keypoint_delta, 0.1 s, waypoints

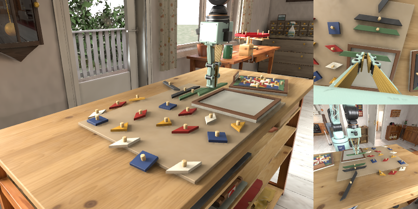R 230 267 990, -2 100 1, 68 0 74, 11. Camera 1198, -1 35 94, 100 2 0

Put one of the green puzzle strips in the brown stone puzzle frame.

R530500483511500505496500490
